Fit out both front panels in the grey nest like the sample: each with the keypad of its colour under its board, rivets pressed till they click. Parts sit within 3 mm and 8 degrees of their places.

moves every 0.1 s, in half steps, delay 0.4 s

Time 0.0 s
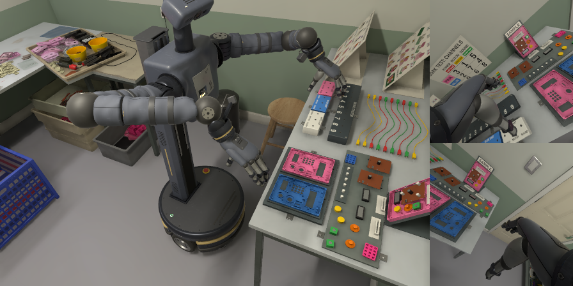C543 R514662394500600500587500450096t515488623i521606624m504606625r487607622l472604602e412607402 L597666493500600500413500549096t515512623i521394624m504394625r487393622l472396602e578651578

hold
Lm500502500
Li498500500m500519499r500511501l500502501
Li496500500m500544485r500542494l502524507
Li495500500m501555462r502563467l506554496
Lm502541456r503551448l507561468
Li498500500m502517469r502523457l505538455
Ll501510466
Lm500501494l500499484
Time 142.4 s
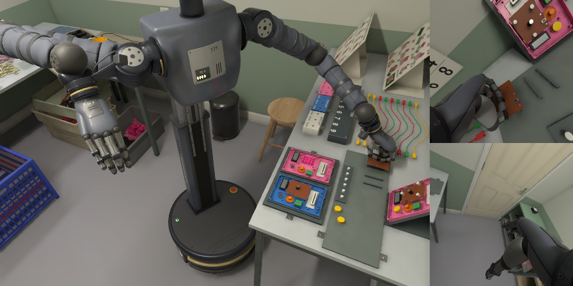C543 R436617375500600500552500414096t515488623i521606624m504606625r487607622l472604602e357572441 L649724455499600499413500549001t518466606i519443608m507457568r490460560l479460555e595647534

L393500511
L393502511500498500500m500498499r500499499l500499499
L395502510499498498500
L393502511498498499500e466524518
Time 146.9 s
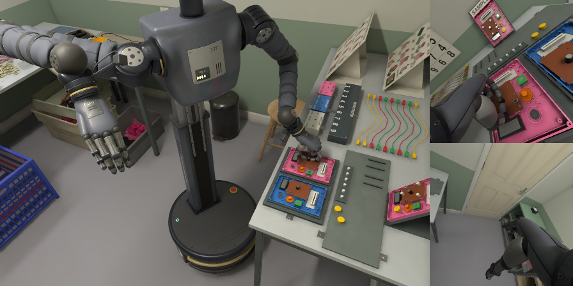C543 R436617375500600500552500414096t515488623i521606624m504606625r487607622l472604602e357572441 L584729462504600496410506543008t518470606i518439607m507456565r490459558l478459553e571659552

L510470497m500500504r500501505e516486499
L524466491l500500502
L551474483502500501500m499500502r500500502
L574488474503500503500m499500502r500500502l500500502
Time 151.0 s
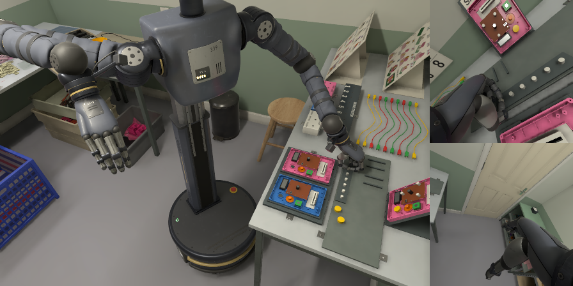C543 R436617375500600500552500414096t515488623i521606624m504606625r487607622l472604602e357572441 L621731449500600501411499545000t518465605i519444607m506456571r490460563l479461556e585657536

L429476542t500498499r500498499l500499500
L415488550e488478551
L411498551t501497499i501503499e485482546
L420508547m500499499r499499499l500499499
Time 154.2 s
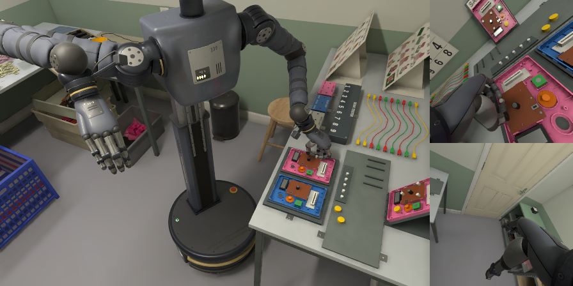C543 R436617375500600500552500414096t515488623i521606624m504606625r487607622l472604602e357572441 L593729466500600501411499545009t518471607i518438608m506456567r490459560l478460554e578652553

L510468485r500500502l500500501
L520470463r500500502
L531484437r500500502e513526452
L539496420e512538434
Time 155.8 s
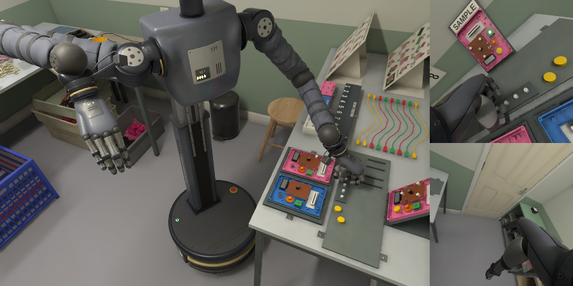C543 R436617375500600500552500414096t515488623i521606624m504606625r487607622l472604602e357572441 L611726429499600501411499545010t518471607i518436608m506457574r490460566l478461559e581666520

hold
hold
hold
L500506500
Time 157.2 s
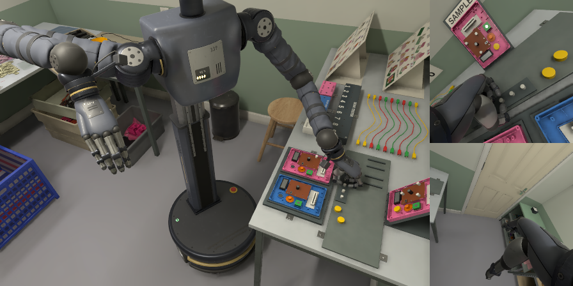C543 R436617375500600500552500414096t515488623i521606624m504606625r487607622l472604602e357572441 L611731429500600500410500544010t518471607i518436608m506457574r490460566l478461559e580667520

Li501505500
Lt500498500i500505500
Li500505500
Li500505500
Lt500500499i500501499
Lt500497497i500502498m500500498r500500498l501500499
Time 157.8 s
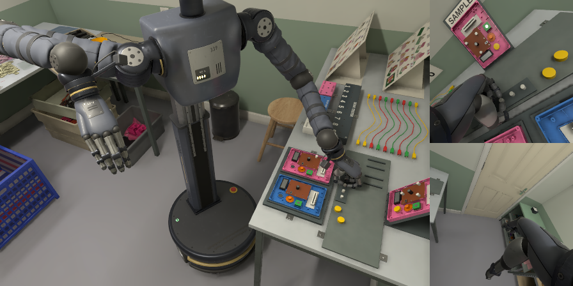C543 R436617375500600500552500414096t515488623i521606624m504606625r487607622l472604602e357572441 L611731429500600500410500544002t518466607i519441608m506457574r490460566l478461559e580667520

Lt501494496i501504497m500500497r500500497l501500497
Lt501495497m500500497
L500496500t500495498i501506498m500500497r500500497l501500497
L500488500m500500497r500500497
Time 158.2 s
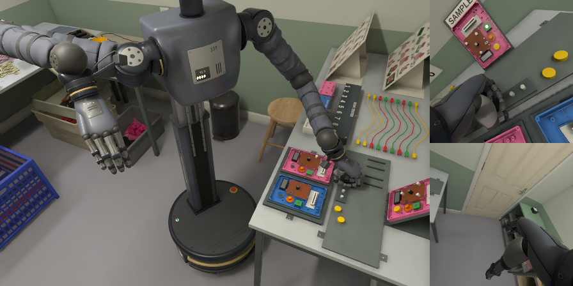C543 R436617375500600500552500414096t515488623i521606624m504606625r487607622l472604602e357572441 L611731429500600500410500544001t518466607i519444608m506457574r490460566l478461559e580667520

L496474501m500500497l501499498
L488456501t500494498m500500497r500500497l500500498
L463454501
L427468499m500500497r500499497l500500498
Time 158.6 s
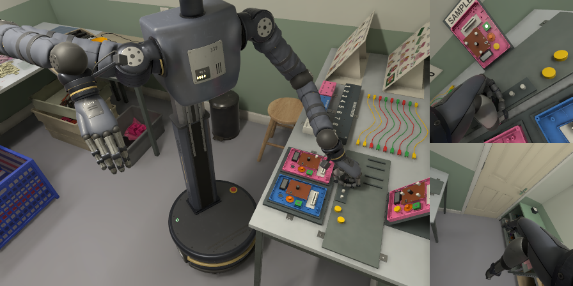C543 R436617375500600500552500414096t515488623i521606624m504606625r487607622l472604602e357572441 L611731429499600500410500544000t518465605i519444607m507456571r490460562l479461556e580667520

L399484499
L390494501m500500497e464526498
L392504501m500499498r499499499l500499499e461526495
L404512499e458526492
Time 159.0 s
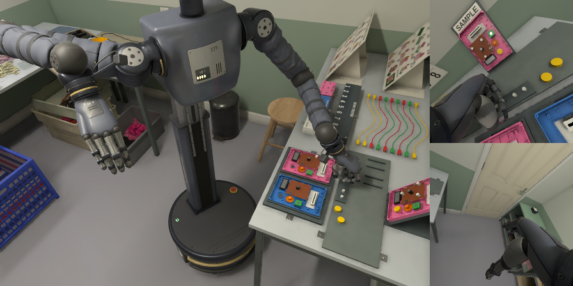C543 R436617375500600500552500414096t515488623i521606624m504606625r487607622l472604602e357572441 L605723430500600500410500544000t517465606i519445608m507456567r490460559l479461553e579667522

L431516500
L466516500i501506497m500499499r500499499l500499499
L492514500
hold
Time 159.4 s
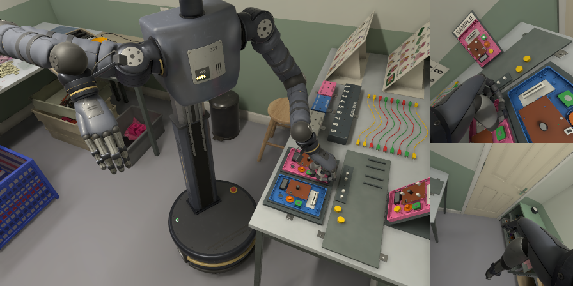C543 R436617375500600500552500414096t515488623i521606624m504606625r487607622l472604602e357572441 L584722430500600500410500544000t517465606i519445608m507456564r490459557l479460552e573671522

hold
hold
hold
hold
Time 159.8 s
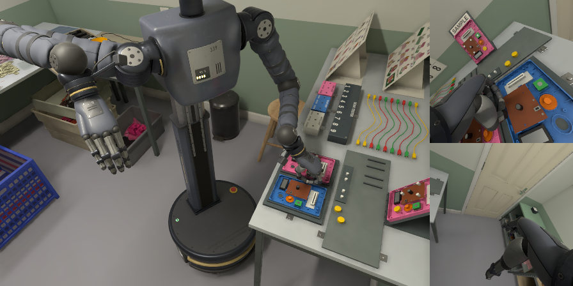C543 R436617375500600500552500414096t515488623i521606624m504606625r487607622l472604602e357572441 L575725430500600500410500544000t517465606i519445608m507455562r490458556l478459551e568674521

L502508501
L502516501500502500500
L500518500
L498514501
L498508501
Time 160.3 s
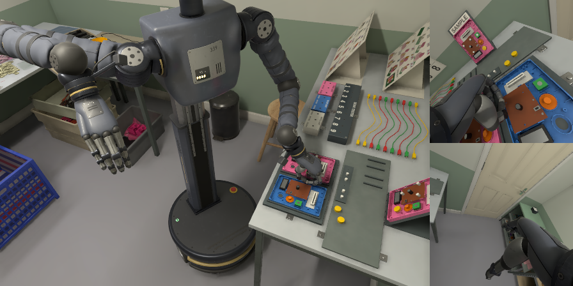C543 R436617375500600500552500414096t515488623i521606624m504606625r487607622l472604602e357572441 L575726430500600500410500544000t517465606i519445608m507455562r490458556l478459551e568674521

hold
hold
hold
hold
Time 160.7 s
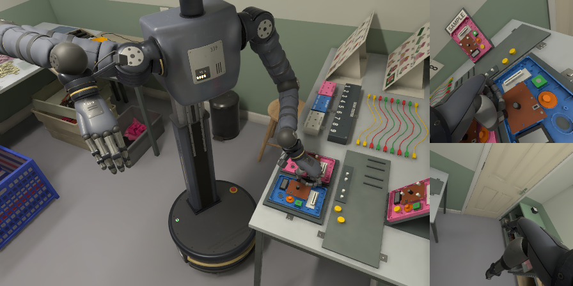C543 R436617375500600500552500414096t515488623i521606624m504606625r487607622l472604602e357572441 L575729430499600500411500545000t517465606i519445608m507455562r490458556l478459551e567675521

Lt501496498i501505497
Lt500499499i500502499
Lt500501500i500499500
Lt500502500i500498500
Lt500504500i500497500
Lt500504500i500496500
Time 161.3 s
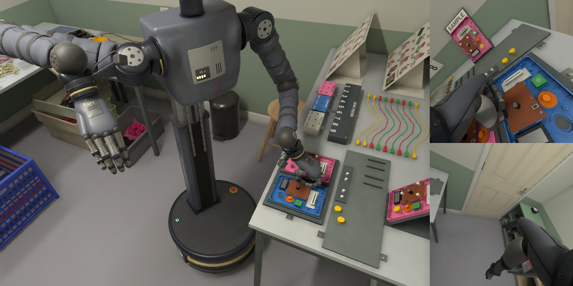C543 R436617375500600500552500414096t515488623i521606624m504606625r487607622l472604602e357572441 L575729430500600500411500545000t518465606i519445608m507455562r490458556l478459551e567675521

Lt500504500i499493500m500501505r500500503l500501504
Lt500501500i499495500m500502507r500501504l500501503
Lm500501508r500502507l501502506
Lm500500506r500500504l501500503
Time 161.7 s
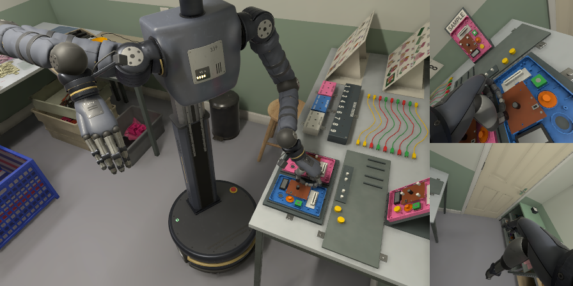C543 R436617375500600500552500414096t515488623i521606624m504606625r487607622l472604602e357572441 L575729430500600500411500545006t518469606i519441608m507455562r490458556l478459551e567675521

L500498500m500500505r500500504l500500503
L500490500r500500502l500500502
L504480499r500500502
L515470494r500500502
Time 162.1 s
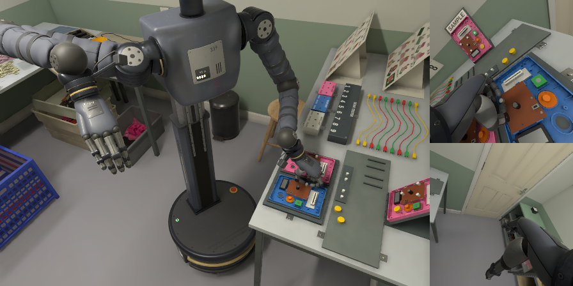C543 R436617375500600500552500414096t515488623i521606624m504606625r487607622l472604602e357572441 L575729430500600500411500545009t518470606i518436608m507456571r490459562l479460556e567675521

L529470485l501500501
L555480473r500501501
L577492465
L588496459e537482462
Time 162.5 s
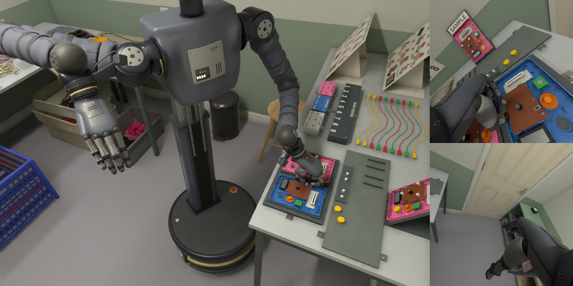C543 R436617375500600500552500414096t515488623i521606624m504606625r487607622l472604602e357572441 L576725429500600500411500545009t518470606i518436608m507457574r490459565l478460558e569674521

L588502459
L577512465
L559522472
L531520485
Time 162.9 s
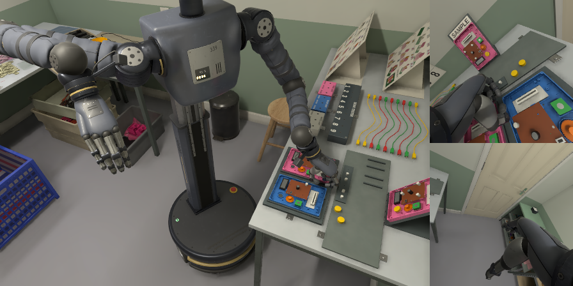C543 R436617375500600500552500414096t515488623i521606624m504606625r487607622l472604602e357572441 L591722422499600500411499545009t518470606i518436608m507457574r490460566l479460559e575671514

L509514495
hold
L499502502
hold
